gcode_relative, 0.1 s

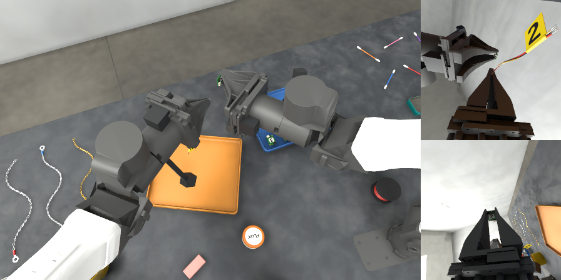R 422 -18 186, 73 67 -15, -17 -5 -99, 17. L 362 40 197, 69 -72 -1, 71 68 -18, 2. Camera 68 95 656, 44 -9 -90, -24 -97 -2

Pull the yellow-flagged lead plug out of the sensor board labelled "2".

T1 G91 G1 X-0.2 Y0.4 Z0.0 A0.0 B0.0 C0.0 S12.1
T2 G91 G1 X0.0 Y0.1 Z-0.5 A0.0 B0.0 C0.0 S0.0
